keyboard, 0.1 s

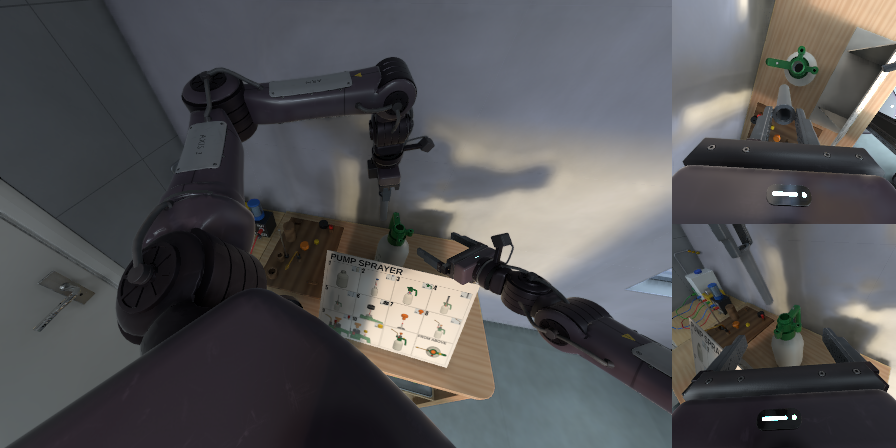R 276 487 359, -41 38 83, 90 0 44, 110. L 136 406 483, 15 97 21, 2 21 -98, 32. Base. Head 48 48. Camera 808, 0 75 66, 100 0 0

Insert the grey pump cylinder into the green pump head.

L> d20 r5 w1 k3 j2 x6
